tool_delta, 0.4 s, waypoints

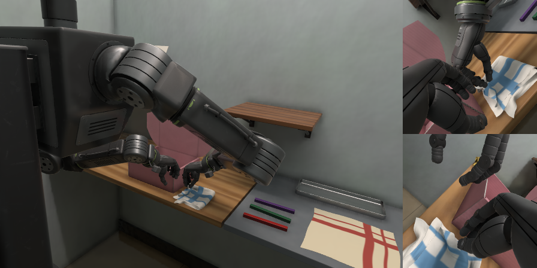R -17 471 877, -17 97 15, -85 -22 47, 3, tips 13 32 105, 18 47 106, 4 47 105, -11 47 103, -24 49 92. L -82 427 825, 13 97 23, -66 26 -71, 33, tips 13 -17 104, 18 -62 105, 3 -62 105, -11 -62 102, -23 -64 92. Base. Camera 528, 2 29 96, 100 -7 0

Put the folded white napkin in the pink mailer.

R485437475513506501499t500500500i500499500r500500500l500500500 L500500500500500500499t500501500i500500500m500500500r500499500l499500500 B500500500
